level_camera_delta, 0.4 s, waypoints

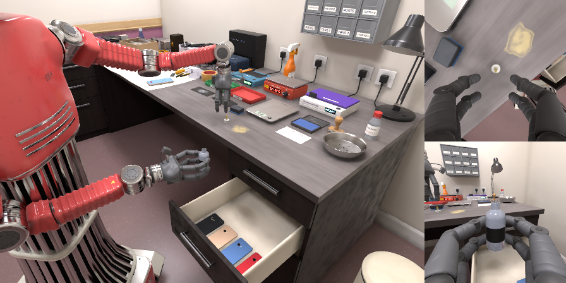R -28 524 723, 92 -1 40, 40 0 -92, 25, tips 18 -19 146, 18 21 146, -18 20 145, -18 -20 145. L 47 477 1074, 0 100 0, -17 0 -99, 52, tips 18 34 147, 18 -34 147, -18 -34 147, -18 34 147. Camera 874, 0 52 85, 100 0 0

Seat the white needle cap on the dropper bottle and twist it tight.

R500501500500500502485t500529485i500458475m500459476r500540477 L499499500500500500500t500500500i500500500m500500500r500500500
